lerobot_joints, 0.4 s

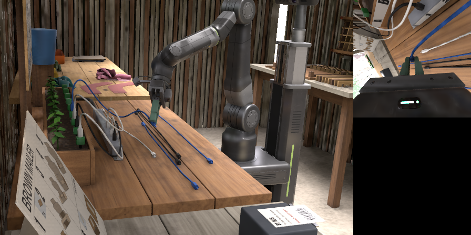R joints -24 16 91 37 44 29, 502 246 920, 30 59 -75, -32 -68 -66, 12. Torso joints 277. Base. Camera 843 1543 1275, -30 -92 -25, -95 30 5
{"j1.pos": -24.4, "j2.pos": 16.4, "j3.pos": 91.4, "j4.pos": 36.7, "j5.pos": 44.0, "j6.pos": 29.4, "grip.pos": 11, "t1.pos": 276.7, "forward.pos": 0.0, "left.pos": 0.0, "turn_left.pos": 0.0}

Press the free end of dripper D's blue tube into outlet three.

{"j1.pos": -19.4, "j2.pos": 10.2, "j3.pos": 99.7, "j4.pos": 29.3, "j5.pos": 32.8, "j6.pos": 3.8, "grip.pos": 0, "t1.pos": 276.7, "forward.pos": -0.1, "left.pos": 0.0, "turn_left.pos": 0.0}
